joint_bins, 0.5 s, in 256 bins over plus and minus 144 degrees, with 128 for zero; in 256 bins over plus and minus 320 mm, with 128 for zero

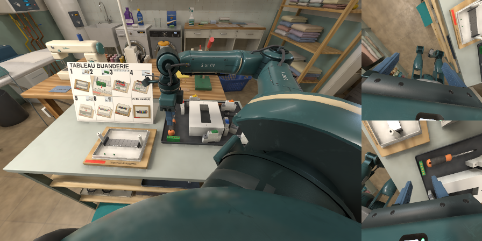R joints 94 71 -89 122 -86 93 13, 372 -291 158, 0 1 -100, 62 -78 -1, 50. L joints 119 46 -85 116 -59 103 -105, 341 161 326, 0 0 -100, 0 -100 0, 110. Torso joints 365. Base. Head -45 44. Camera 87 -58 496, 51 -51 -70, -71 -71 0

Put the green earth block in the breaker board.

126 128 127 128 126 126 128 64 128 128 128 128 128 128 128 255 128 128 128 128 128 128
